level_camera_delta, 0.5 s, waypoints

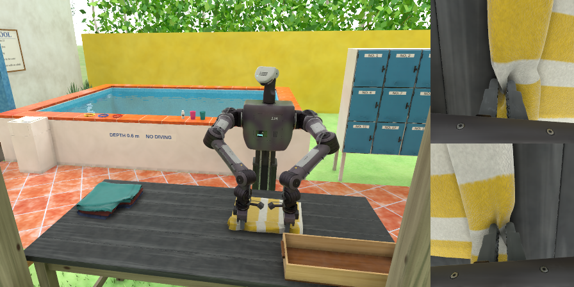R 131 869 1221, 3 99 17, -15 17 -97, 10. L 347 869 1192, 3 99 17, 15 -17 97, 10. Base. Camera 898, 0 34 94, 100 1 0

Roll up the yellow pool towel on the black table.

R496495482491500502495 L498495487491500502496
